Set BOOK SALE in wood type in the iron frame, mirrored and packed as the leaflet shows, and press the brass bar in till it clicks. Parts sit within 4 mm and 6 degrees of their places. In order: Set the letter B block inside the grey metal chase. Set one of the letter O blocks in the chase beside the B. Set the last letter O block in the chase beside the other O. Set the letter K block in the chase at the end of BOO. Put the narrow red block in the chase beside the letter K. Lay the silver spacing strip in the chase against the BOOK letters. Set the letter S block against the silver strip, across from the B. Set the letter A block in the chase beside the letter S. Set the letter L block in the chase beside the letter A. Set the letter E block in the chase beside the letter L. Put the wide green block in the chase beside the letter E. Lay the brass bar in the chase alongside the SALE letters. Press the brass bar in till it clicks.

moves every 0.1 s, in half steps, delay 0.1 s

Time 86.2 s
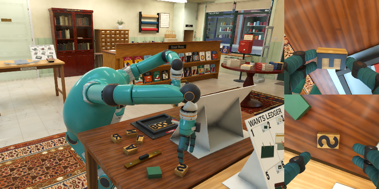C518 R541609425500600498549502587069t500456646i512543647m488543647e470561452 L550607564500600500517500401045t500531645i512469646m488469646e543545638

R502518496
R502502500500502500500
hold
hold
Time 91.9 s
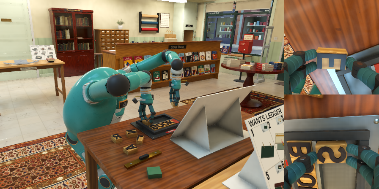C518 R506617519510598486441517579045t500469645i512531647m488531647e474553457 L550607564500600500517500401045t500531645i512469646m488469646e543545638

R498510496
R496504496
hold
hold
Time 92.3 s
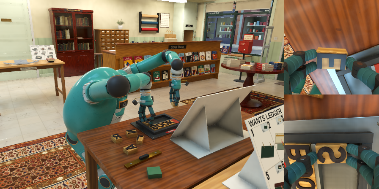C518 R506619518510598485441518579045t500469645i512531647m488531647e474554457 L550607564500600500517500401045t500531645i512469646m488469646e543545638

R500502496t500514497i500488498m500489498
R502500496t500506499i500495499m500495499
R502498496t500499500i500501500m500501500
R502498494t500498500i500502500m500501500
R502494494t500496500i500502500m500502500
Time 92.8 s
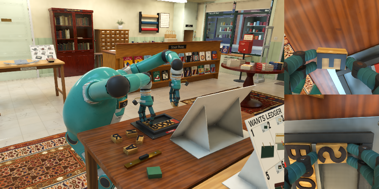C518 R506619518510598485441518579046t500469645i512533647m488533647e474554457 L550607564500600500517500401045t500531645i512469646m488469646e543545638

R502490496t500494500i500502500m500503500
R500482498t500485501i500509500m500509500
R500476500t500489500i500510499m500510499
R500462500t500493500i500507500m500507500
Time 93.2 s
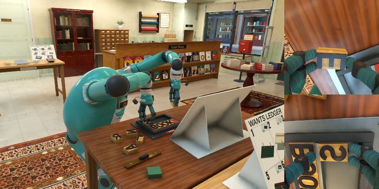C518 R506617518510598485441518579057t500463645i512537647m488537647e473553457 L550607564500600500517500401045t500531645i512469646m488469646e543545638

R496454490502506500500i500502500m500502500
R486458453506530498500e435486474
R475468415510558496500i500499500e393498454
R468482393512570496500e374514452
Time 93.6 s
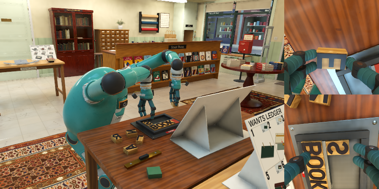C518 R505609514509599486449517584070t500456645i512544647m488544647e466550454 L550607564500600500517500401045t500531645i512469646m488469646e543545638

R464494387512572496500
R466500387510572498500
R466500387510572500500
R464500387510572500500
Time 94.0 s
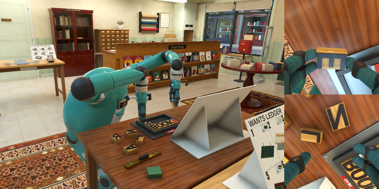C518 R498606490506599492500508600070t500456645i512543647m488543647e439555445 L550607564500600500517500401045t500531645i512469646m488469646e543545638

R464500387508572502500
R464506389506572504500
R468514395506570504500
R478526429504554502500
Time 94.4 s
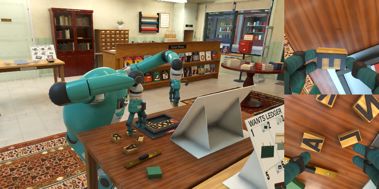C518 R491607466501600498552501586070t500456645i512543647m488543647e420559445 L550607564500600500517500401045t500531645i512469646m488469646e543545638

R489534468502536502500
R496526492500518502500
hold
hold
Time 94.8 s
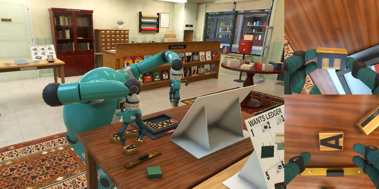C518 R488613456499600500575500567070t500456645i512543647m488543647e415560446 L550607564500600500517500401045t500531645i512469646m488469646e543545638

hold
R494512508t500505500i500495500m500495500
R490524514498502498500
R490534512t500505500i500495500m500495500
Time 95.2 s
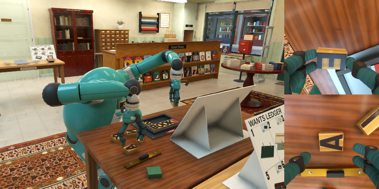C518 R488613456499600500575500567070t500456645i512543647m488543647e414560446 L550607564500600500517500401045t500531645i512469646m488469646e543545638

R494536506500502500500t500505500i500495500m500495500
R498530500t500505500i500495500m500495500
R500520498t500505500i500495500m500495500
R500510500t500505500i500495500m500495500
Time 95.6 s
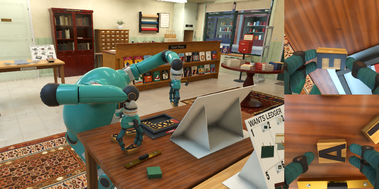C518 R486620458500600500576500565057t500462645i512537647m488537647e412561446 L550607564500600500517500401045t500531645i512469646m488469646e543545638

Rt500505500i500495500m500495500
Rt500505500i500495500m500495500
Rt500501500i500499500m500499500
Rt500507499i500495499m500495499
Rt500513497i500490498m500490498
Rt500517495i500487497m500487497
Ri500487497
